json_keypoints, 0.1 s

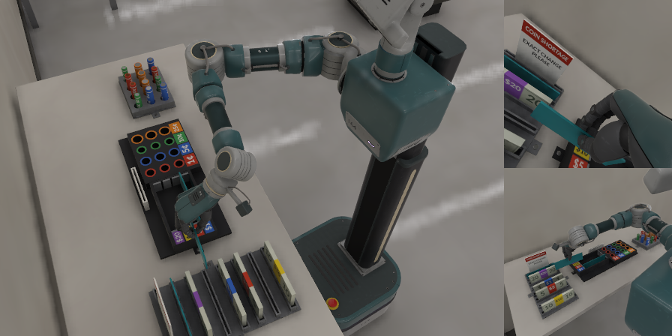R 573 -16 123, 7 -1 -100, 99 -14 7, 0, tips 15 38 124, 23 53 125, 7 52 125, -10 42 57, -22 41 52. Base. Camera 784 588 1179, -32 -52 -79, -86 51 1
{"arm": {"points": [565.3, -14.1, 242.6, 563.2, -14.3, 122.2, 583.0, -17.1, 123.6], "thumb": [15.2, 38.1, 123.7], "index": [23.4, 52.8, 125.2], "middle": [6.7, 52.3, 125.2], "ring": [-9.6, 41.7, 56.8], "little": [-21.7, 41.2, 51.5]}, "base": [0.0, 0.0, 0.000]}

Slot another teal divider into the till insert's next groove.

{"arm": {"points": [556.4, -69.2, 245.1, 553.7, -69.9, 124.8, 573.4, -72.7, 126.0], "thumb": [16.9, 50.5, 119.2], "index": [22.6, 46.8, 122.9], "middle": [5.9, 45.8, 122.1], "ring": [-10.6, 42.6, 55.8], "little": [-21.6, 42.1, 50.7]}, "base": [-0.1, -0.1, 0.000]}
